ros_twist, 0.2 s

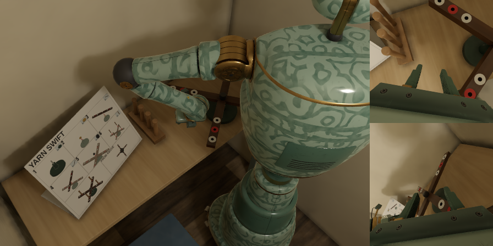R 319 45 166, 57 79 -23, 49 -55 -68, 62. L 166 373 131, 39 20 -90, 24 -96 -11, 46. Base. Camera -690 325 1261, 60 4 -80, 7 -100 0

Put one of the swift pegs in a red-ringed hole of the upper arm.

right_twist: {linear: {x: 0.000, y: 0.000, z: 0.000}, angular: {x: 0.00, y: 0.00, z: 0.00}}
right_gripper: {position: 0.062}
left_twist: {linear: {x: -0.032, y: 0.121, z: -0.015}, angular: {x: -0.02, y: -0.25, z: 0.69}}
left_gripper: {position: 0.046}
cmd_vel: {linear: {x: 0.000, y: 0.000}, angular: {z: 0.00}}
